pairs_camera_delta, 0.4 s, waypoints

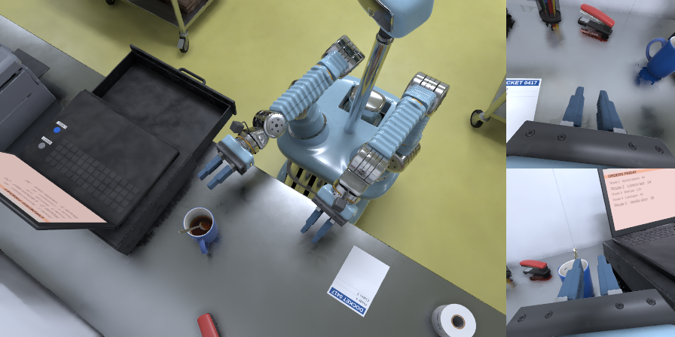R -116 29 970, -72 66 -21, -69 -65 31, 26. L 146 162 956, -53 77 36, -71 -63 31, 25. Camera 1037, -4 -40 -92

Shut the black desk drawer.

R: position x=-1 y=-36 z=+16 rotation rx=+0.8 ry=+0.6 rz=-0.7 grip=-26 | L: position x=+0 y=+0 z=+0 rotation rx=-0.2 ry=+0.2 rz=+0.4
